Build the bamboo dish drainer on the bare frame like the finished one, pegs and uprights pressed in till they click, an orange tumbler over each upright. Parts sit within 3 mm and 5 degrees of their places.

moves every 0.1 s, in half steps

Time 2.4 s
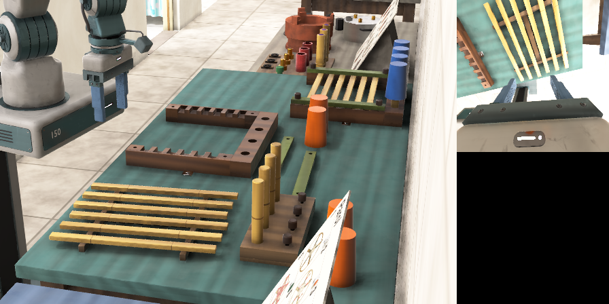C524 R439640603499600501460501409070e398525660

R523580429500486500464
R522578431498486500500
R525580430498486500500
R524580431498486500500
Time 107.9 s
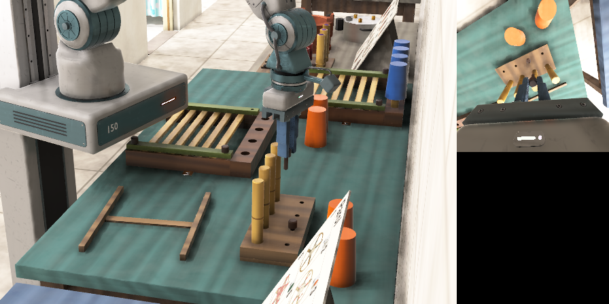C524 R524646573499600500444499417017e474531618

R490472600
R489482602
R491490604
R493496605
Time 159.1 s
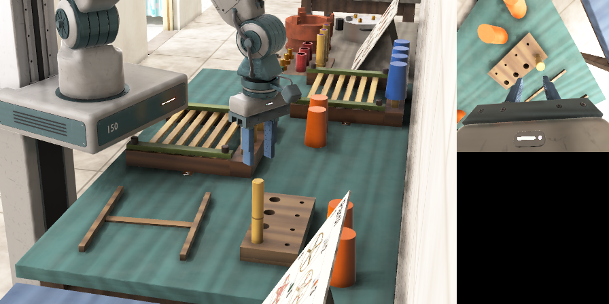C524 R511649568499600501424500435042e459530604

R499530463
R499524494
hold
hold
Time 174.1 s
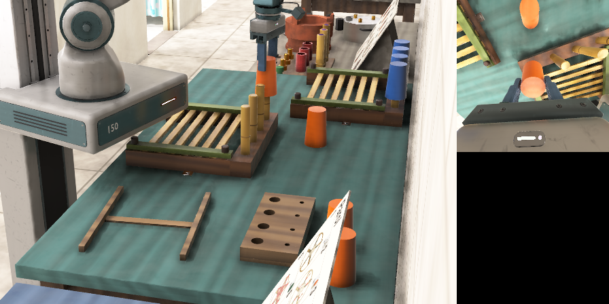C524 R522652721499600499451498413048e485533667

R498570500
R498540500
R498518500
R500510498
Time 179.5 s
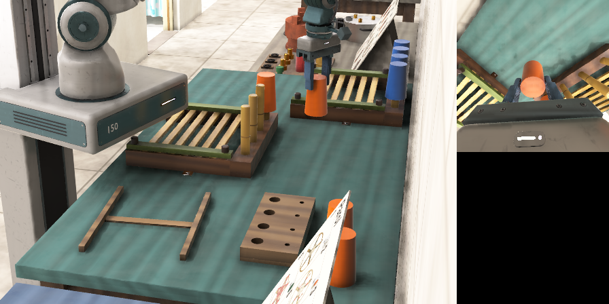C524 R552654701500600500423500436048e497545660

R447414499500512502500
R429422498500514500500
R421432498500516500500
R413442496500518502500
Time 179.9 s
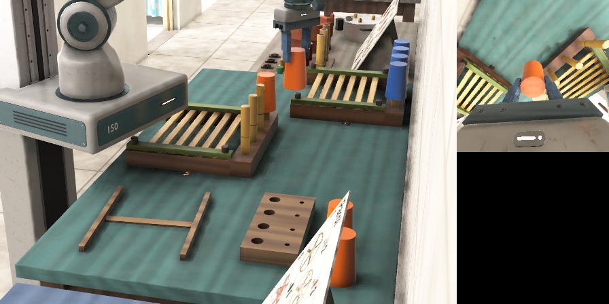C524 R539639701500600500418500443048e482529658

R409452498500520502500e424442491
R407474497500520502500
R415500497500518502500
R447518499
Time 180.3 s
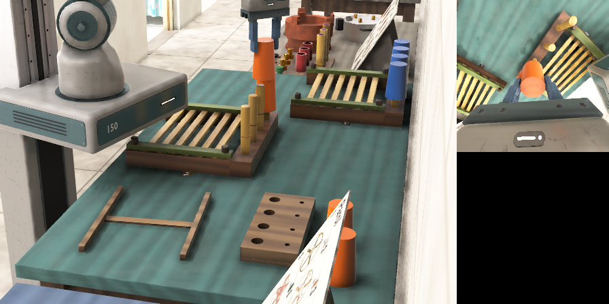C524 R518633701499600499410499456048e467519658

R482524500
R500518500
hold
hold
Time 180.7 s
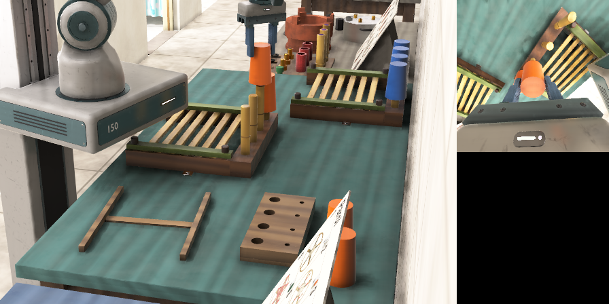C524 R517635701499600499410499456048e468519659

hold
hold
R498542500
R496584499
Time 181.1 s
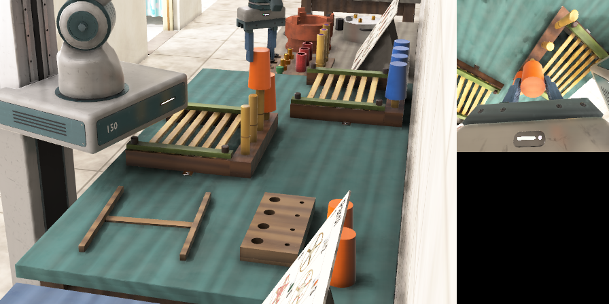C524 R517641701499600499410499456048e470520659

R500602500
R500596500
R498570500
R498540500
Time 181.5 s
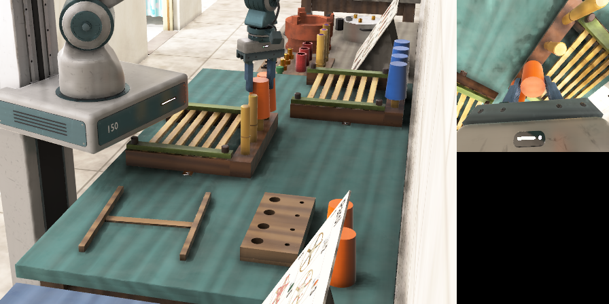C524 R517658701499600499410498456048e481529665

R500518500
R500510500
hold
hold
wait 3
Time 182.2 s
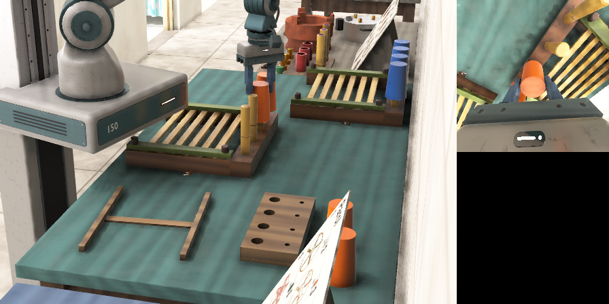C524 R517660701499600499410499456048e483530666

R500502500500502500514
hold
hold
hold
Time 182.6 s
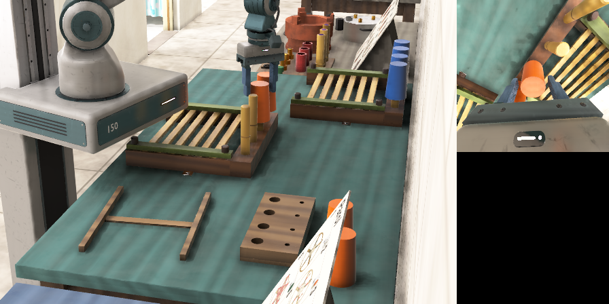C524 R517660701499600499410499457062e483530666

R500482500
R500444500500498500500e469472473
R505434476
R517456436
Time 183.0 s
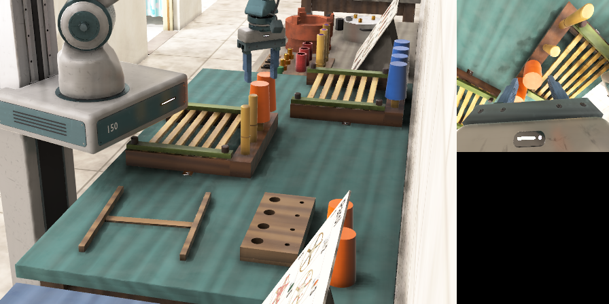C524 R518650698499600499410499456062e477525661

R527482410
R529498400
R527504397500500500508
R527506397
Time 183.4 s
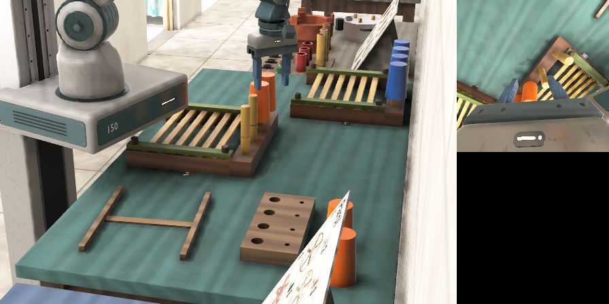C524 R524649676499600500410499456070e475523650

R529508398
R529510398
R529510398e503512444
R529512398e504514442
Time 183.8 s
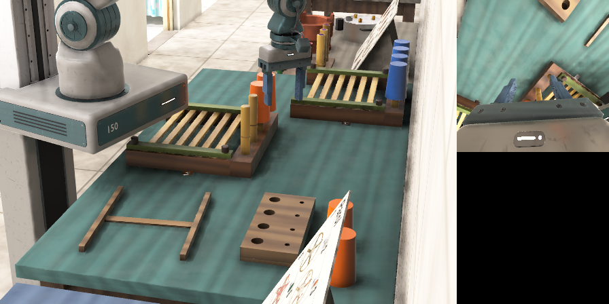C524 R529650654499600500410499456070e475525638

R529512398
R527512399
R527512399
R529514398
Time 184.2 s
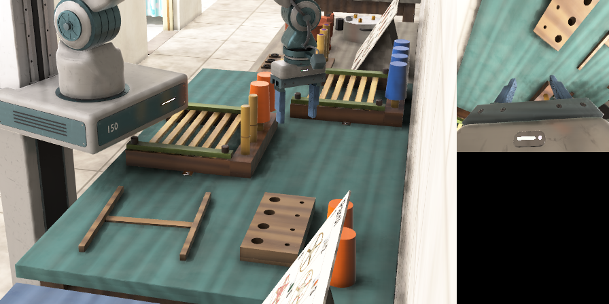C524 R534652634499600500410499456070e476529626

R529516398
R529516400
R529516400
R529516398e505536444
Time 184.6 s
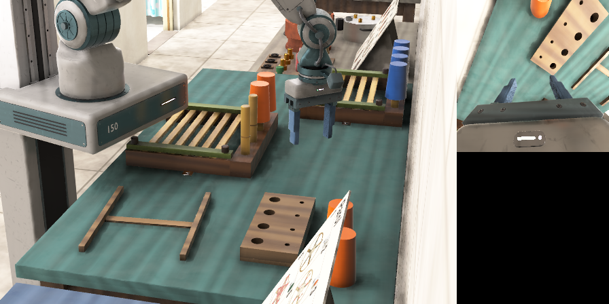C524 R540655612499600500410499456070e478536615

R529518398e505540444
R527520399e506542448
R528520402
R528522402
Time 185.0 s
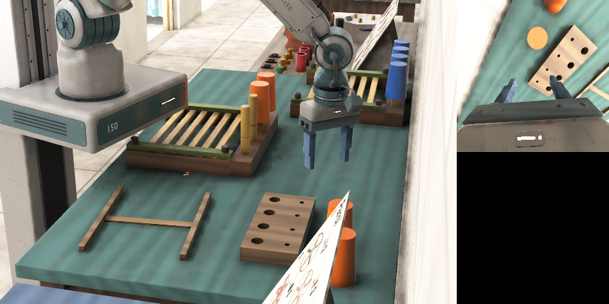C524 R546660587499600500410499456070e479545603

R528528402
R526534403
R519536428
R509534467
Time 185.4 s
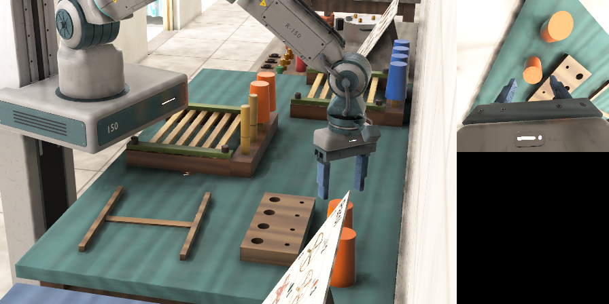C524 R550666570498600501410499456070e482558595

R503524495
hold
hold
hold
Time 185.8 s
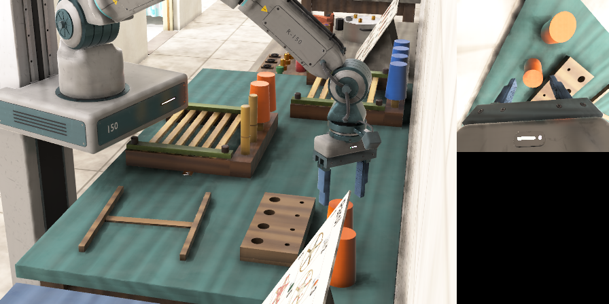C524 R551668570499600500410499456070e483560594

R500502502
hold
hold
hold
R500534500
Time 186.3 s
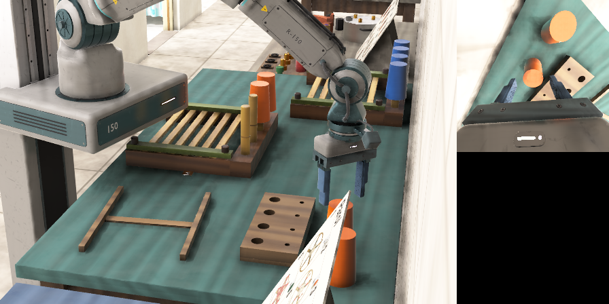C524 R551668570499600500410499456070e483560594

R500560500
R500552500
R500522500
R500506502
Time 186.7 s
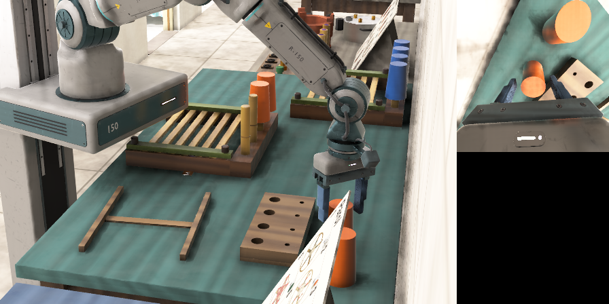C524 R551677570499600500410499456070e485566593

R500504500
hold
R500502500500500500472
hold
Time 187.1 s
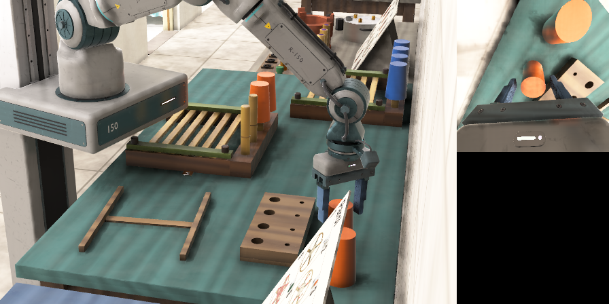C524 R550678570499600500410499456066e485566593

hold
hold
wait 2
R500462500e485476501
R497426505e474452505
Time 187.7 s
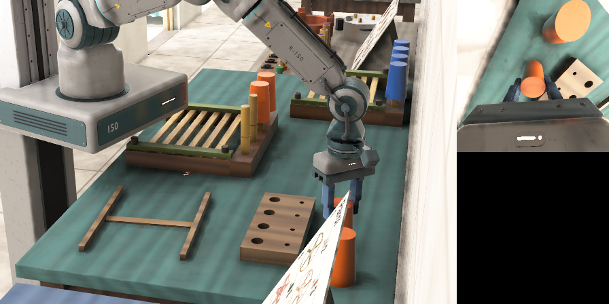C524 R550677570499600500410499456047e484564593

R482420529
R470438559
R464450576
R461458582
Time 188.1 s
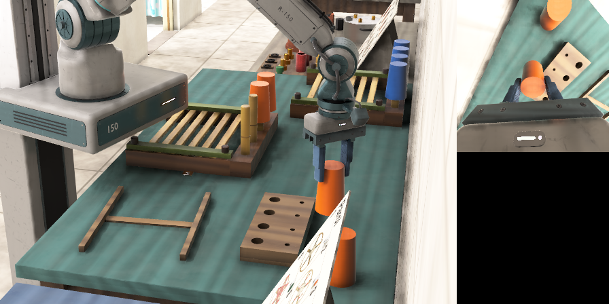C524 R546660581499600500410499456047e478548599

R456462583
R456464583
R458464585
R458466585
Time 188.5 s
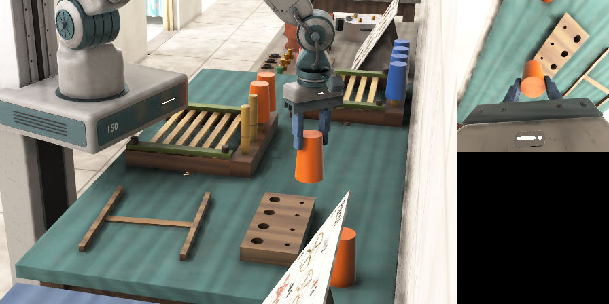C524 R537651599499600500410499456047e472535610

R458466585e467452542
R458468585
R458470585
R458470585
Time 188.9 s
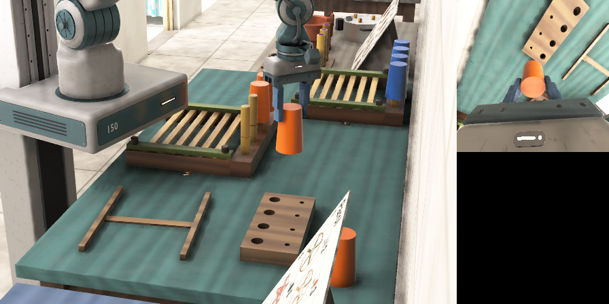C524 R528644618499600500410499456047e465524621

R458470585
R456470585
R456472587
R457474589
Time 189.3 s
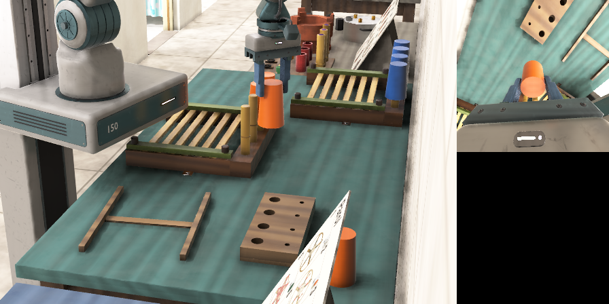C524 R519637637499600500410499456047e458516633

R458476587
R456480587
R456488587
R461500580
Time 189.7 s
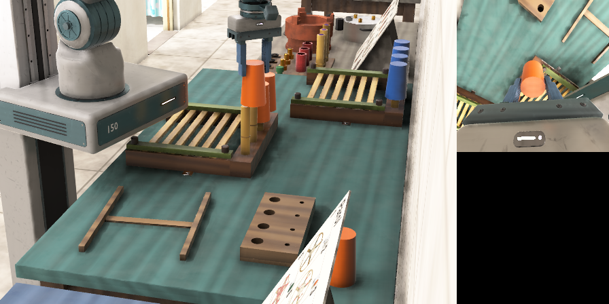C524 R510632657499600499410499456047e450512643

R476514548
R492522517
R500518500
hold
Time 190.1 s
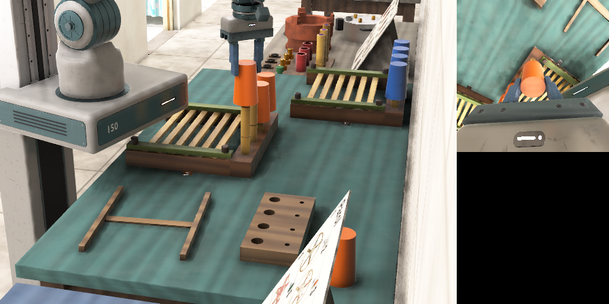C524 R507635663499600500410499456047e452512645

hold
hold
hold
hold
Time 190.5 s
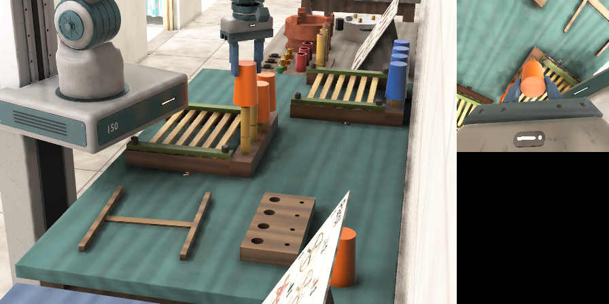C524 R507635663499600500410499456047e452512645

R500542500e534514484
R498584500
R500602500
R500596500
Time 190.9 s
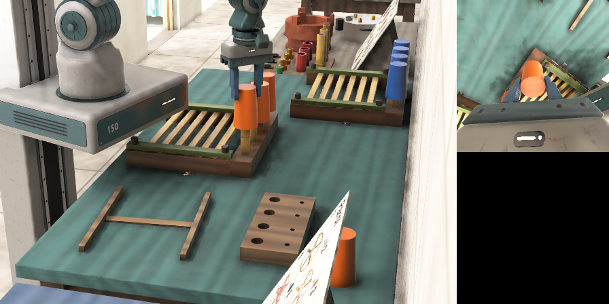C524 R507650663498600500410499456047e464518642

R498568502
R498540500
R498520498
R498512500
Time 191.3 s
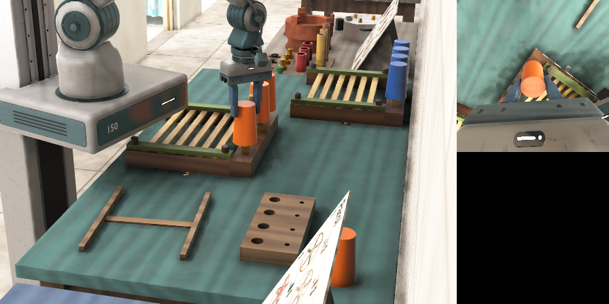C524 R507660663499600500410499456047e473523644

R500506500
hold
hold
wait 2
R500502500500500500515
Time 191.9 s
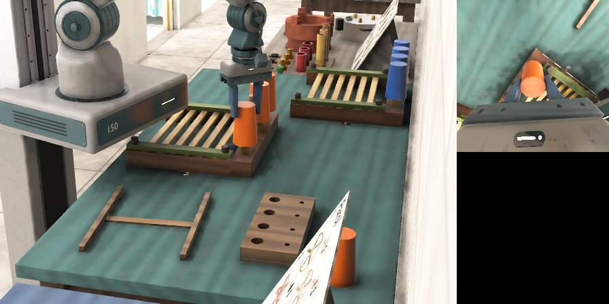C524 R507660663499600500410499456047e474523644

hold
hold
hold
R500482500
R500444500
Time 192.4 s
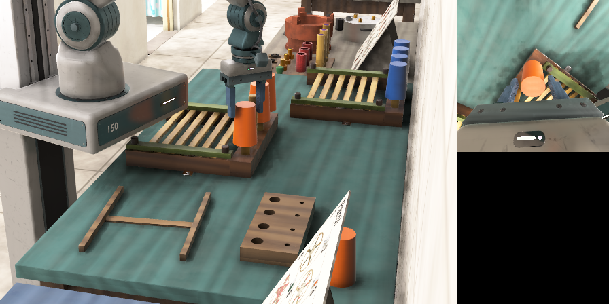C524 R507659663499600500410499456062e472522644

R507434477
R521456437
R535484409
R539498398e498510442
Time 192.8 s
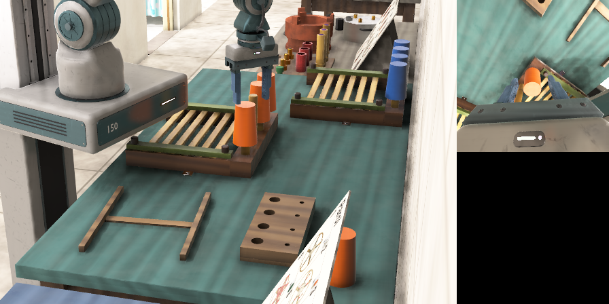C524 R510649654499600500410499456062e463518637

R535504397500500500508e504516440
R535508397e505520444
R537510397e507522446
R537512399e509524447
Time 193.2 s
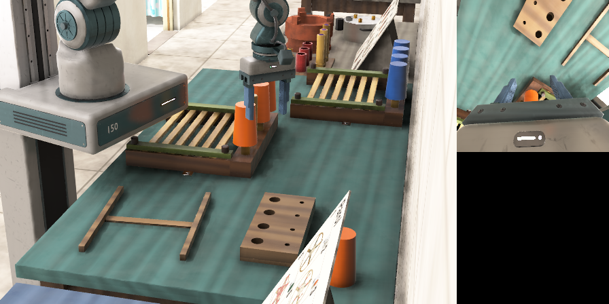C524 R518649629499600500410499456070e464523624

R537512399e511526447
R537512397e511530447
R537514397e509534447
R537516399
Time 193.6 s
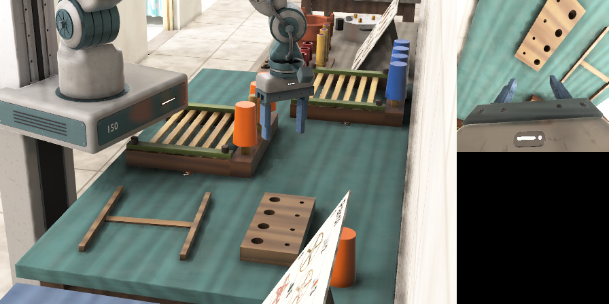C524 R526652607499600500410499456070e466530611

R537516399
R537514399
R535516399
R535518399
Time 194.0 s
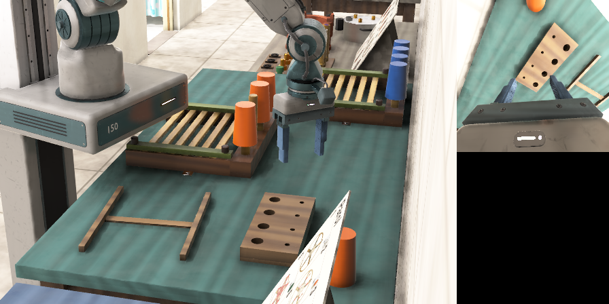C524 R533655584498600501410499456070e469539600

R537520399
R537520399e516562452
R537522399e515568454
R537522399e520574461
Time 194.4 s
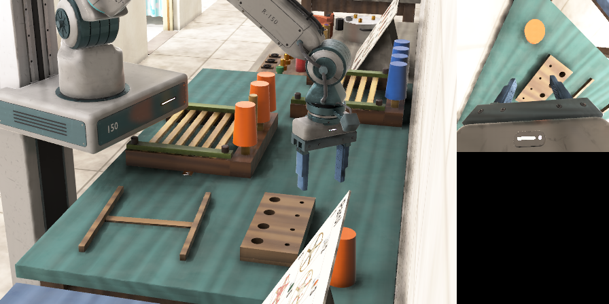C524 R541659562498600501410499456070e473553590

R536528403e525582466
R535536407
R527540430
R515536468
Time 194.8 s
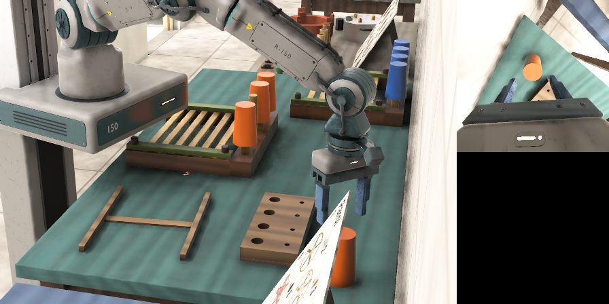C524 R547666543498600501410499456070e478572584

R505524495
hold
R500504500
hold
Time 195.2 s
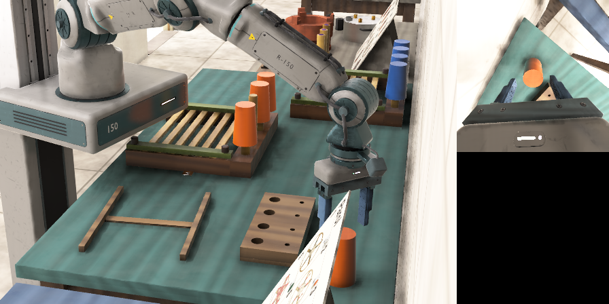C524 R548669542499600501410499456070e479575583

hold
hold
R500532500
R500560500
R500552500
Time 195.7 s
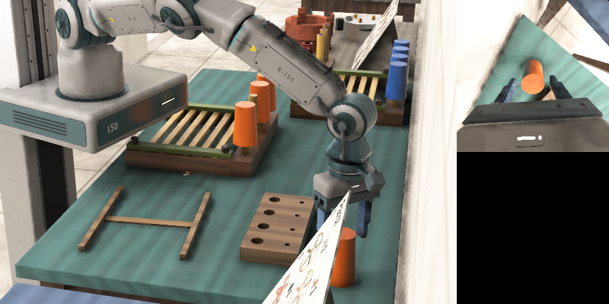C524 R548676542499600501410499456070e480579583

R500524500
hold
hold
R502502500500500500472
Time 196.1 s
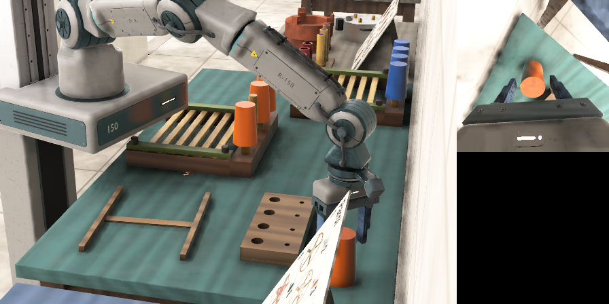C524 R547678542499600500410499456070e481580583

hold
hold
hold
hold
R500502500500500500493
R500502500500500500504
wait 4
R500462500
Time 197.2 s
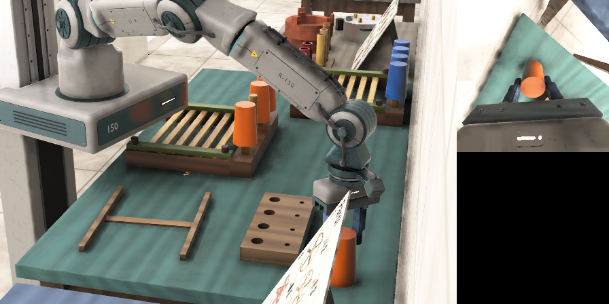C524 R548677542499600501410499456048e481580583

R499426506
R488422538
R479444571e469408520
R473456590e470408527
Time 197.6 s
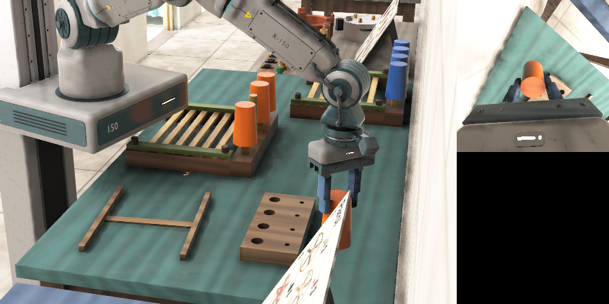C524 R545662552499600500410499456048e477564586

R471460594e472414535
R472464598e477422540
R474468599e479430543
R474470599
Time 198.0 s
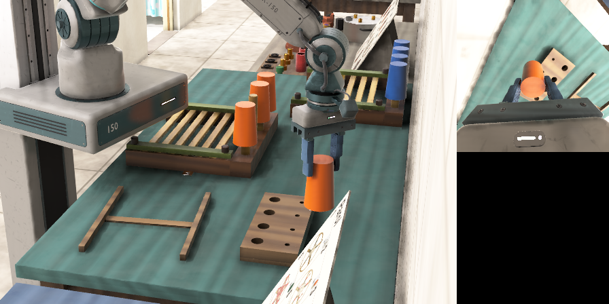C524 R540655571499600500410499456048e472547595

R472470598
R471470600
R472472598
R474474599
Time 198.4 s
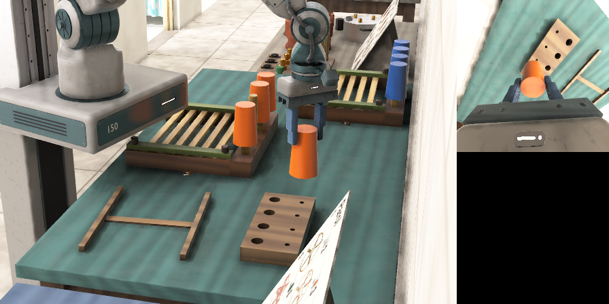C524 R534647595499600500410499456048e468534606

R474474599
R471474600
R471474600e478462549
R472474598e476466546
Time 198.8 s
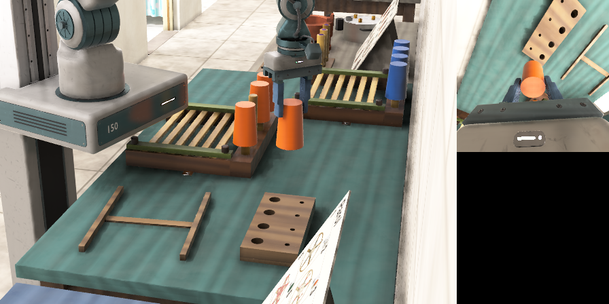C524 R529642615499600500410499456048e464525618

R471476600
R473478601
R473478601
R473478601
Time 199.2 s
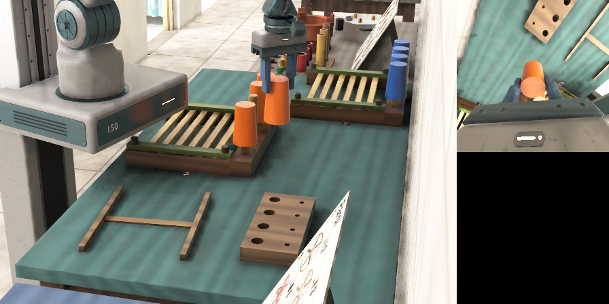C524 R524636637499600500410499456048e460518629

R471480600
R471482600
R471484600
R471486600
